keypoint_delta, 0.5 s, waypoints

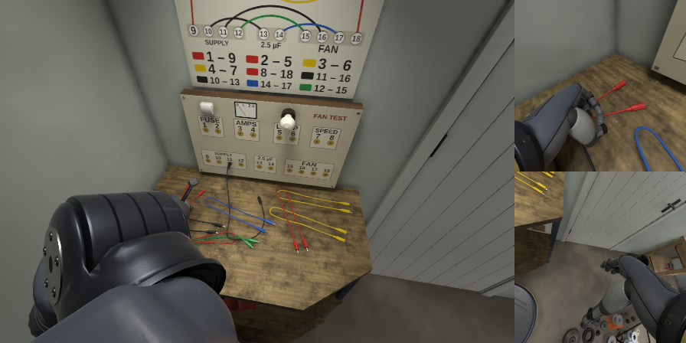R 361 568 -24, -7 99 -13, 68 14 72, 96, tips 15 -12 123, 21 106 124, 4 106 125, -13 107 122, -28 104 102. L -273 731 526, 24 88 41, 87 0 -50, 0, tips 18 -37 107, 19 -50 108, 7 -45 63, -10 -42 56, -22 -42 51. Base. Head 49 46. Camera 728, 0 72 70, 100 0 0

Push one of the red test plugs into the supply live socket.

R500500500t500500500r500500500 L500501500519500490482500510t499516501i497478500m499501511r500502510l501503509 B500500500 E499500
